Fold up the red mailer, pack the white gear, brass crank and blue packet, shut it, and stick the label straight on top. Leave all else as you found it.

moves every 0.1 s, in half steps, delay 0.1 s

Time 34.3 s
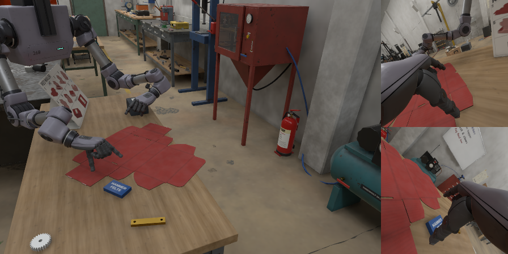C527 R421644458543588482590459516071t515488623i526604625m505544574r489540566l473538560e317620512 L428644569458588479545541579072t515512623i526396625m505456574r489460567l473462559e391618633

hold
hold
hold
hold
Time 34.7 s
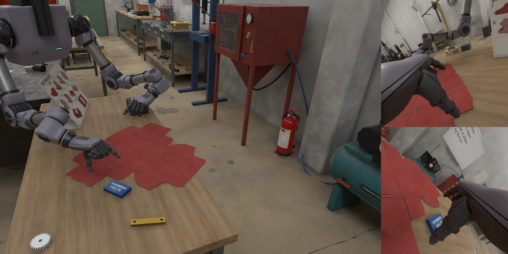C527 R421644458544588482590459516071t515488623i526604625m505544574r489540566l473538560e317620512 L428644569458588479545541579072t515512623i526396625m505456574r489460567l473462559e391618633

hold
hold
R503504501501498502500t500502501i500497501 L504508476495502489500
R504508500500496504500t500505501i499494501 L507518450489506476500
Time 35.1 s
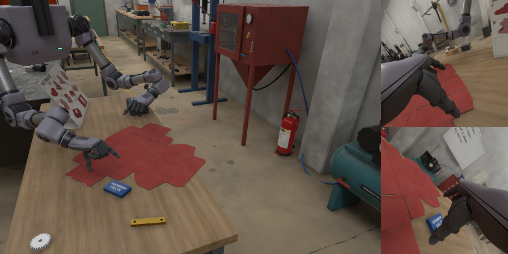C527 R421644458544588482590459516071t515488623i526604625m505544574r489540566l473538560e318620512 L428644569459588478545541579072t515512623i526396625m505456574r489460567l473462559e390618632

R507510497498496505500t500509501i499491501 L512522426483510464500
R510514498499494507500t500511501i499491500 L514524416481512454500
R509516500499492507500t500511501i499491498 L511520411482516447500
R509514500499492507500i499490493 L509514407483518444500
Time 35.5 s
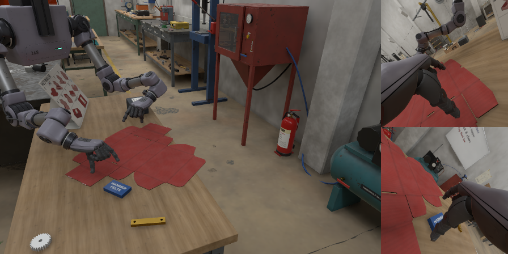C527 R423647458540590483591463520054t515499626i525593626m505544574r489540566l473538560e321618510 L431649553481593469561536571072t515512623i526396625m505456574r489460567l473462559e386619616

R509514500499492507500t500504496i499490489 L509506405483522444500
R512514501500492509500t500506491i499491486 L506500409484524443500
R510514502500492509500t500508487i500497493 L505494422488522451500
R510514502499490507500t500509487i500496496 L502494435493518461500
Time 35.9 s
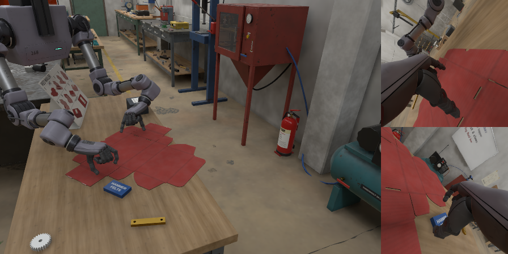C527 R424650458536592485591468525037t515508619i524579612m505544574r489540566l473538560e325616509 L433650533512590458582515556072t515512623i526396625m505456574r489460567l473462559e379616599

R508514503499490507500t500507496 L502496462496510478500
R509512505499490507500t501511502i499487495m500500498r500500498l500500498
R509510505499492507500t500501498i500499499m500499500r500500499l500500499
R507512506502492508500t500501498i500498499m500499500
